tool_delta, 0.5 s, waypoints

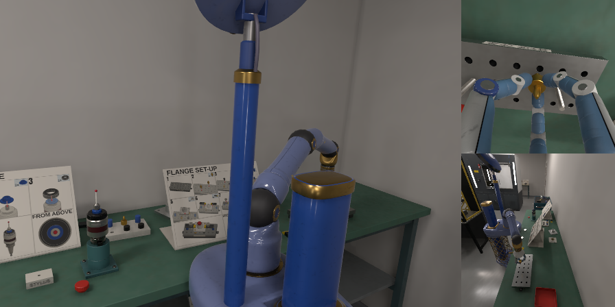R 442 551 1444, 1 100 1, -99 1 -16, 17, tips 0 -18 145, 13 8 146, -15 9 146. Base. Camera 641, 1 23 97, 100 -5 0

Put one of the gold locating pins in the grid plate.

R505503519500500500485t500519490i475487483m524485484 B500500500
